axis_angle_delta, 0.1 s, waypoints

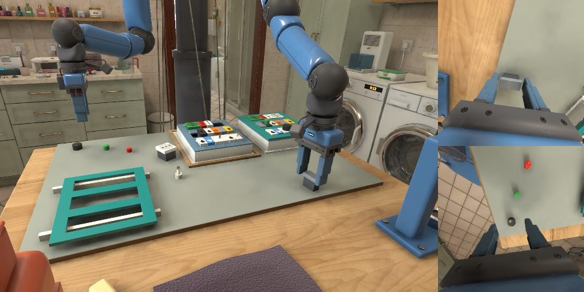R 326 -353 123, 0 0 -100, 98 20 0, 58. L 622 241 52, 0 0 -100, -93 -36 0, 51. Base. Camera 1164 -70 386, -90 14 -41, 14 99 2

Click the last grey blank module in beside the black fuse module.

right position: 0.0 0.0 0.1; gripper: 5.9
left position: 0.0 0.0 0.1; rotation: 0.00 -0.06 1.00 0.9; gripper: 3.1
base: 0.0 0.0 0.0
